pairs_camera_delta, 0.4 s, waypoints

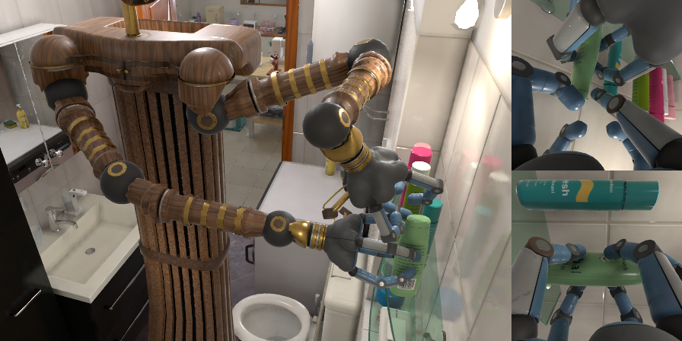R 325 179 871, 96 17 -20, -16 -25 -96, 47, tips 0 -36 177, 31 -2 177, -3 30 177, -33 3 177. L 310 88 850, 66 59 46, -70 27 66, 14, tips 0 0 179, 34 0 132, 0 -34 132, -34 0 132. Camera 713, 0 -86 -52

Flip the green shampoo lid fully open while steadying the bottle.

R: position x=+1 y=+1 z=+1 rotation rx=+0.0 ry=+0.0 rz=+0.1 grip=-15 thumb thumb_x=+0 thumb_y=+14 thumb_z=-6 index index_x=-21 index_y=+10 index_z=-11 middle middle_x=+10 middle_y=-18 middle_z=-9 ring ring_x=+18 ring_y=-14 ring_z=-9 | L: position x=+7 y=+7 z=-1 rotation rx=-0.2 ry=+1.2 rz=+3.6 grip=-1 index index_x=+0 index_y=+0 index_z=+0 middle middle_x=+0 middle_y=+0 middle_z=+0 ring ring_x=+0 ring_y=+0 ring_z=+0
